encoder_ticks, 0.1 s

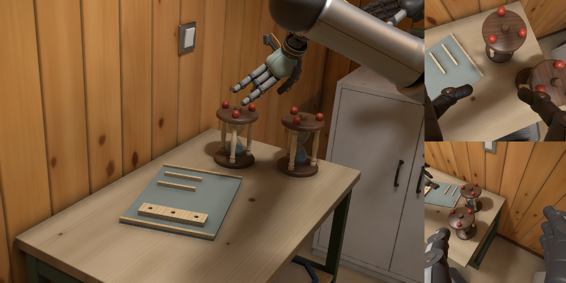R joints 98 78 -55 139 -66 5 -155, 489 -197 1271, 67 50 -55, 66 -73 15, 126, tips 0 -75 145, 23 74 147, 0 74 147, -23 74 147. L joints 126 48 -111 124 -69 -3 -116, 549 192 1113, 47 -9 -88, -19 -98 0, 60, tips 0 40 138, 23 -101 131, 0 -38 138, -23 -100 132. Torso joints 755. Base. Camera -293 1260 1558, 64 -65 -40, -70 -71 5
3163,2938,1426,3633,1295,2111,285,126,0,-75,145,23,74,147,0,74,147,-23,74,147,3482,2599,785,3462,1259,2017,732,60,0,40,138,23,-101,131,0,-38,138,-23,-100,132,755,0,0,2048

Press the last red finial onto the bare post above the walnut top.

3163,2938,1426,3633,1295,2111,286,126,0,-75,145,23,74,147,0,74,147,-23,74,147,3479,2602,784,3469,1259,2014,735,60,0,39,137,23,-104,128,0,-38,139,-23,-104,128,755,0,0,2048
